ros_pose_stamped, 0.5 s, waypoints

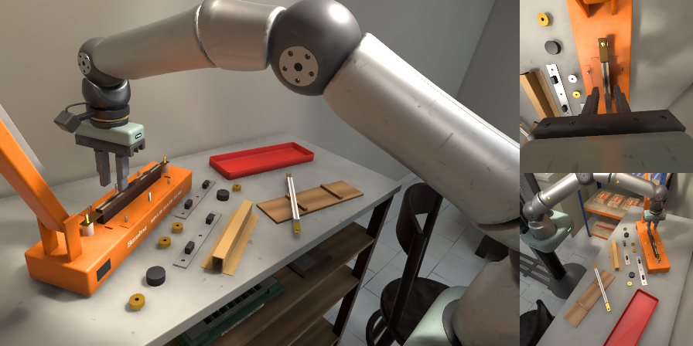R 674 264 130, 0 0 -100, 85 52 0, 27. Base. Camera 107 484 465, 59 -67 -45, -70 -71 13
pose: {position: {x: 0.6738, y: 0.2640, z: 0.1300}, orientation: {x: -0.489, y: -0.873, z: -0.001, w: 0.001}}
gripper: {position: 0.0265}
base: {forward: 0.0000, left: 0.0000, turn_left: 0.000}

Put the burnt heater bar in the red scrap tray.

pose: {position: {x: 0.6741, y: 0.2642, z: 0.0981}, orientation: {x: -0.488, y: -0.873, z: -0.002, w: 0.000}}
base: {forward: -0.0002, left: 0.0000, turn_left: 0.000}
